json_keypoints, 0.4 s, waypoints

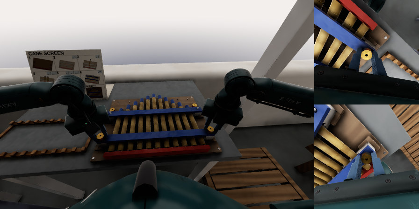R 345 -242 70, -1 1 -100, -53 -85 -1, 25. L 346 194 69, 0 0 -100, -42 91 0, 26. Base. Head -4 42. Camera 113 -6 425, 74 -6 -67, -8 -100 0
{"right": {"points": [345.8, -243.6, 190.2, 357.3, -223.3, 70.3, 333.1, -261.5, 70.1]}, "left": {"points": [347.0, 193.4, 188.7, 336.9, 214.3, 68.8, 356.0, 172.7, 68.7]}, "base": [0.0, 0.0, 0.000], "head": [-0.077, 0.732]}

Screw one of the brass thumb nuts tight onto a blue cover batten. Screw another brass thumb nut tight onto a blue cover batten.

{"right": {"points": [346.5, -243.7, 189.3, 355.4, -241.7, 69.3, 335.3, -243.3, 69.4]}, "left": {"points": [347.7, 193.2, 188.7, 352.4, 202.1, 68.7, 342.3, 184.9, 68.7]}}
